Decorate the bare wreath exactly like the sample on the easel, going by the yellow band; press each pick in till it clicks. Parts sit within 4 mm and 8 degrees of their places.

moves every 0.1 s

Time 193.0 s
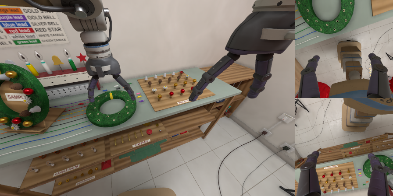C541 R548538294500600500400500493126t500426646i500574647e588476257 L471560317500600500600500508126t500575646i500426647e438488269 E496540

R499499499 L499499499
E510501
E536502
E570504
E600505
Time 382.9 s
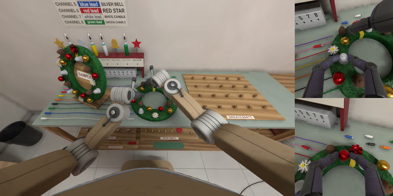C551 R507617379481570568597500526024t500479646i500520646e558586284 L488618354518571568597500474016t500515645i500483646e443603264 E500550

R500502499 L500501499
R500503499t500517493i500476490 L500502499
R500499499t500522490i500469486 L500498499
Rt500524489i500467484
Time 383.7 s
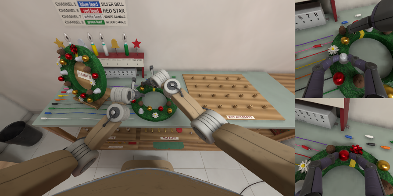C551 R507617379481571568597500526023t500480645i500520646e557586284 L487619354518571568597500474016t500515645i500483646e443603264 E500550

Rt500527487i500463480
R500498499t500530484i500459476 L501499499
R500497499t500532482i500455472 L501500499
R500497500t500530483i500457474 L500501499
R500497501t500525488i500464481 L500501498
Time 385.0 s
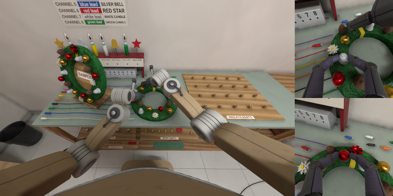C551 R507617380481571568597500526023t500480645i500520646e557585285 L487620354518571568597500474016t500515645i500483646e444604263 E500550

hold
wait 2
Rt500521491i500469486
R500498499t500515494i500478491
R500497498i500478492
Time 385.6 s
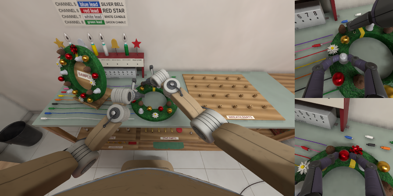C551 R507617380481571568597500526024t500480645i500520646e557585285 L487620354518571568597500474016t500515645i500483646e444604263 E500550

R501497496
R502497494
R501499494
R500501497
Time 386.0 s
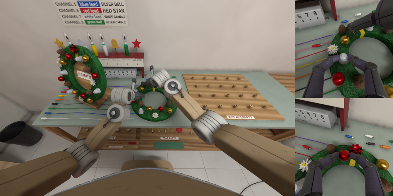C551 R507617378481571568597500526024t500480645i500521646e558586284 L487620354518571568597500474016t500515645i500483646e444604263 E500550

R500502499
R500502499
R501503499t500518493i500472488
R500499499t500522491i500468485
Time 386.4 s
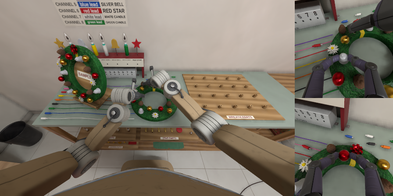C551 R507617379481570569597500526024t500480645i500520646e558586284 L487620354518571568597500474016t500515645i500483646e444604263 E500550

R501498499t500525488i500464481
hold
hold
hold
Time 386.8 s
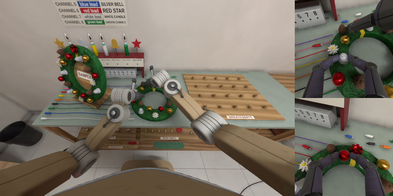C551 R507617378481571568597500526023t500481645i500520646e557586284 L487620354518571568597500474016t500515645i500483646e444604263 E500550

hold
Rt500524489i500465482
Rt500517493i500473488
R501497498t500514495i500478491
R500497499
R498497500
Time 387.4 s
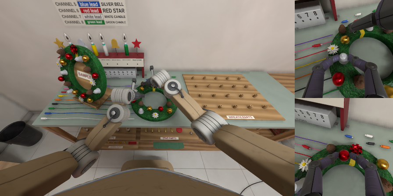C551 R507617378481571568597500526024t500480645i500520646e558586284 L487620354518571568597500474016t500515645i500483646e444604263 E500550

R497499501
R498501500
R499501499
R500502498
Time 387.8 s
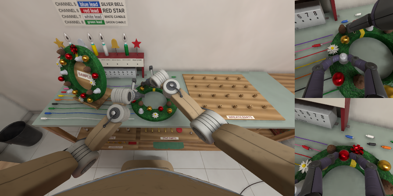C551 R506617379481571568597500526024t500480645i500520646e557586284 L487620354518571568597500474016t500515645i500483646e444604263 E500550

R501502498
R501502499
R500501499
hold
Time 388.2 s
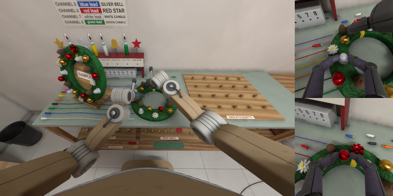C551 R506619379481571568597500526024t500480645i500520646e557586284 L487620354518571568597500474016t500515645i500483646e444604263 E500550

hold
hold
R501502499 L500501499
R501506499 L500506499
R500510499 L500511499
